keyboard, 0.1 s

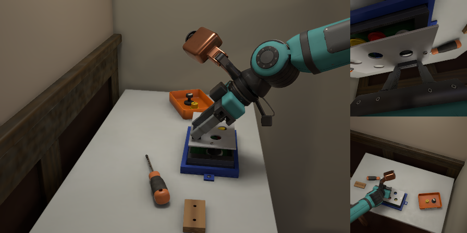R 61 386 777, -69 72 8, -11 0 -99, 46. Camera 470, 1 42 91, 100 -3 0

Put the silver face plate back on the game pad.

> f5 x10
